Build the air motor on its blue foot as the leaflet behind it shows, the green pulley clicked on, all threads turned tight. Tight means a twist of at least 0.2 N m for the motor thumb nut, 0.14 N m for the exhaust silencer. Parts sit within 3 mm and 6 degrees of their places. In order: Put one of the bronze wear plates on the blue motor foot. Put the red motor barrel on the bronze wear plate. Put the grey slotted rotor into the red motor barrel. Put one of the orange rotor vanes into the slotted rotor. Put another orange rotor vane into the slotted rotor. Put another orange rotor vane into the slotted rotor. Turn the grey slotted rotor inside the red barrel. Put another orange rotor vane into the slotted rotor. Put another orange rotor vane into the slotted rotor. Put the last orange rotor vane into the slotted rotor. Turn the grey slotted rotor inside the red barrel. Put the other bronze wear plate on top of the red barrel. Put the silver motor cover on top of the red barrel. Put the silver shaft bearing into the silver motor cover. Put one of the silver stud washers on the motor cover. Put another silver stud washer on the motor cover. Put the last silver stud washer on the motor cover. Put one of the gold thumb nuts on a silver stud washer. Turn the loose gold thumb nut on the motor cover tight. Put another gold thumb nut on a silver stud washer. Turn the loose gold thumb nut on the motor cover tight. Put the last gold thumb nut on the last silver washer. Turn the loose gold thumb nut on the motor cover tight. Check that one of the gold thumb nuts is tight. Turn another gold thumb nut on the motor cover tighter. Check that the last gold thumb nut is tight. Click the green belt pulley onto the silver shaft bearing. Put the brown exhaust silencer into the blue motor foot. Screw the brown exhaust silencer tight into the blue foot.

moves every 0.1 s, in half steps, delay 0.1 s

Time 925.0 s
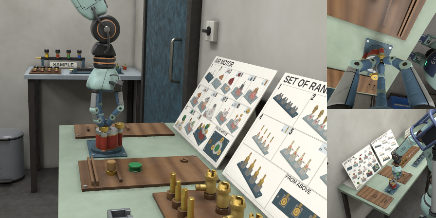C513 R462570510500600499400500502008t500488646i510506646m490505646e408441498

R500512500500608500500
R500512500500614500500
R502512499501614502500i500501501m499501501
R502512499501616502500t500502499i498500499m502499499
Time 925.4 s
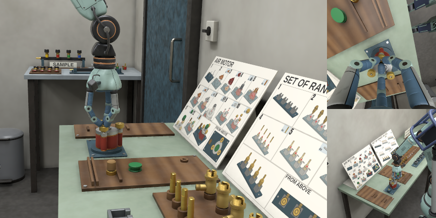C513 R462570510500600500432500573007t500488646i510505646m490505646e408441498

R500512500498614501500t500505498i494498497m506497497
R500510500498614501500
R500510500500614500500t500506497i494497497m505497497
R499508503500616500500t500506498i495498498m505497498
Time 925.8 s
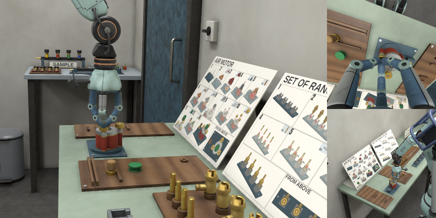C513 R463571510500600500508500600001t500489645i507503644m494503644e409442498

R498508504500616500500t500506497i494497497m505497497
R500508504503616501500t500507497i493497497m506497497
R500508504503614501500i492497496m507497496
R502506503500614500500i494498496
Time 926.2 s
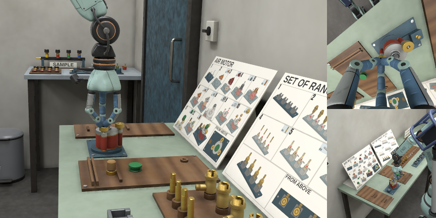C513 R462571510500600500581500559000t500490645i506502644m494502644e409441498

R502506503500614500500t500506497i495498497m506498497
R504506502502614499500t500505498m505498498
R504506502501614497500i496499498m505499498
R504506502499616498500
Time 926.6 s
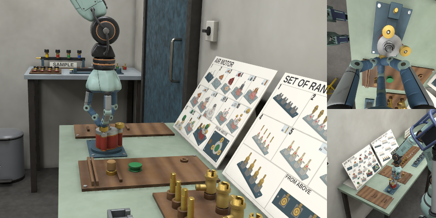C513 R462571510500600500598500479000t500490645i506502644m494502644e409441498

R504508500500614500500m504499498
R504508500500616500500t500504498
R504508500500616500500i496500498m503499498
R503508498499616498500
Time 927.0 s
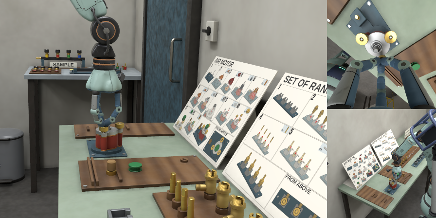C513 R462571511500600500550500413000t500490645i506502644m494502644e409441498

R502506499499616498500i496499498m504499498
R501506497500612500500t500506497i494498497m506498497
R501506497500614500500t500508497i492497496m508497496
R501506497498614501500
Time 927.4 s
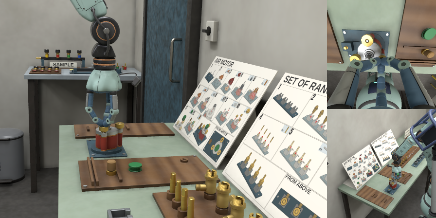C513 R462571511500600500467500406000t500490645i506502643m494502643e409441498

R499506498498614501500
R498508497498606501500t500506497i493497496m507497496
R498508497498566501500t500504498i495498498m505498498
R496506498499528503500t500503498i496499498m503499498
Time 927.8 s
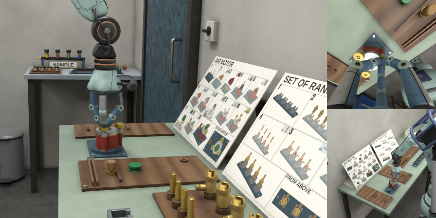C513 R463571511501600500411500455000t500491645i506502643m494502643e409442498

Rt500503499i497500499m502500499
R496508498500502500500t500503499i498500499
Ri497500499m503499499
Rt500504498i496499498m504499498
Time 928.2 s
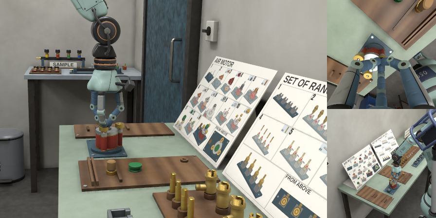C513 R463571511501600500408501460000t500490645i506502644m494503643e409442498

R497506499
R497500499
R496494498499494503500
R497492499498454501500t500498502i504504503m496503503
R497496499500412500500
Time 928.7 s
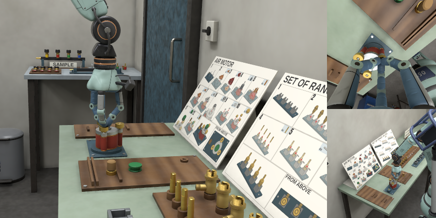C513 R463570510500600499411500454000t500491645i506503644m494503644e409441498

R500500500500394500500
R500500500500390500500t500499500
R500500500500388500500
R500500500500388500500
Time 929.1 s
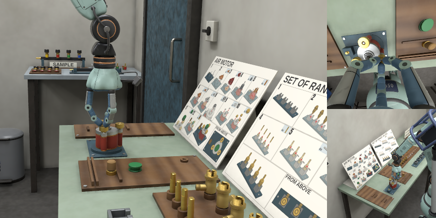C513 R462570510500600499471500404007t500488647i510506646m490505646e408441498

R500500500500386500500
R500500500500388500500
R500500500500390500500
R500502500500388500500
